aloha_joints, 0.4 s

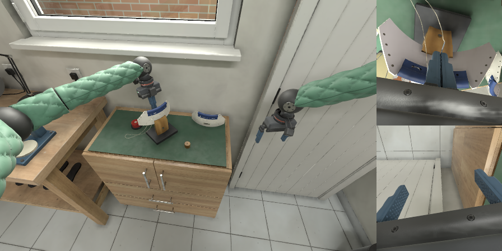R joints -44 125 14 124 93 -47 51, 589 -420 166, 0 0 -100, 0 100 0, 110. L joints 73 33 -77 87 88 -93 -91, 840 112 189, -17 -13 -98, 61 -80 0, 0. Torso joints 762. Base. Camera 146 -10 724, 71 -6 -70, -9 -100 0
[1.277, 0.579, -1.338, 1.513, 1.527, -1.621, -1.583, 0.00, -0.765, 2.176, 0.238, 2.168, 1.618, -0.827, 0.890, 1.00, 0.762, 0.000, 0.000, 0.000]

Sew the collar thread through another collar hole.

[1.273, 0.579, -1.337, 1.533, 1.525, -1.620, -1.563, 0.00, -0.765, 2.176, 0.238, 2.168, 1.618, -0.827, 0.890, 1.00, 0.762, 0.000, 0.000, 0.000]
